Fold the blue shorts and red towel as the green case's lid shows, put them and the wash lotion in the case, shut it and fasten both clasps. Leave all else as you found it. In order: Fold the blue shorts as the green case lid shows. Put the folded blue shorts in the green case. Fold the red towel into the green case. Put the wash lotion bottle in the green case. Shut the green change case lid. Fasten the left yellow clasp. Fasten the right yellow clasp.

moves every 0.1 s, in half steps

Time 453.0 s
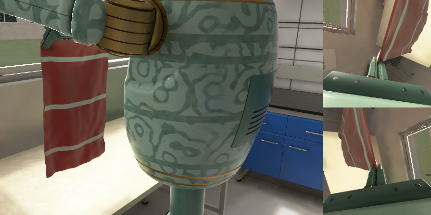C516 R446526552428568514442430541003e547510577 L407526498443571541558571459003e405489411

R491488495 L489488491
L495492493
hold
hold
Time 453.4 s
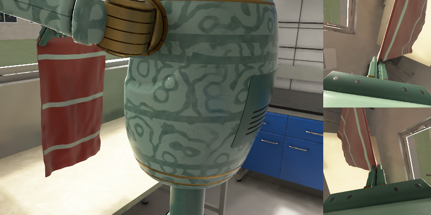C516 R444524551428568514442429541003e545509577 L405524497443571541558571459003e405489409

hold
hold
hold
hold
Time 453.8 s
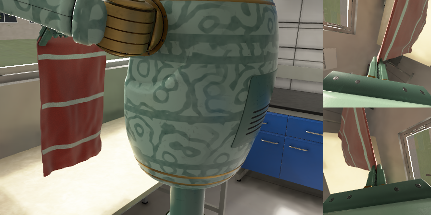C516 R444524552428568514442429541003e545509577 L405524497443571541558571459003e405489409

hold
hold
hold
hold
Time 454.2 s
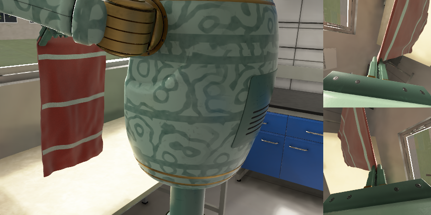C516 R444524552428568514442429541003e545509577 L405524497443571541558571459003e405489409

hold
hold
hold
hold
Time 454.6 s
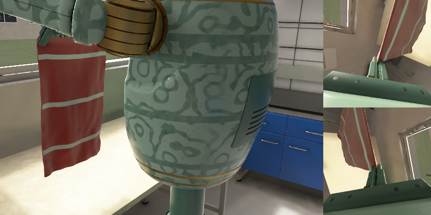C516 R444524552428568514442429541003e545509577 L405524497443571541558571459003e405489409

hold
hold
hold
hold
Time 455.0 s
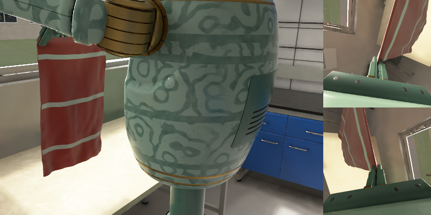C516 R444524552428568514442429541003e545509577 L405524497443571541558571459003e405489409

hold
hold
hold
hold
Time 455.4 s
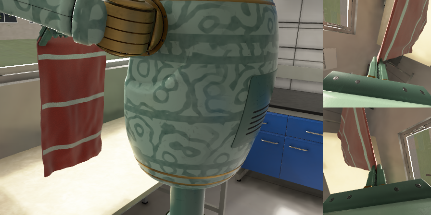C516 R444524552428568514442429541003e545509577 L405524497443571541558571459003e405489409

hold
hold
hold
hold
B500498500
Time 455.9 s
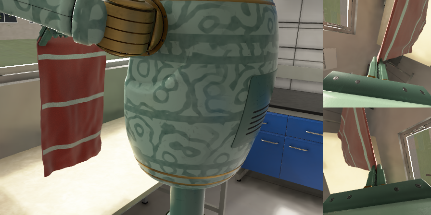C516 R444524552428568514442429541003e545509577 L405524497443571541558571459003e405489409

B500495500
B500492500
B500489500
B500486500
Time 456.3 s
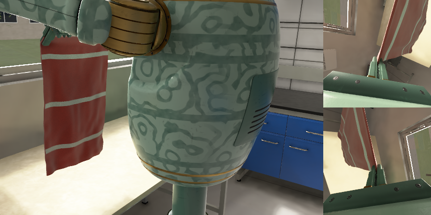C516 R447524555428568514442429541003e547509580 L407524500443571541558571459003e406489412

B501483500
B501480500
B500478500
B500475500
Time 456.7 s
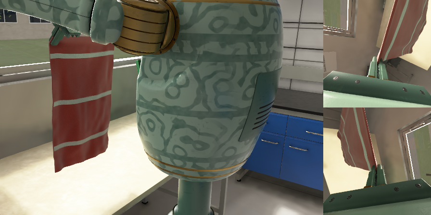C516 R451524561428568514442429541003e551509586 L411524506443571541558571459003e411489419

B501472500
B501470500
B501468500
B501465500
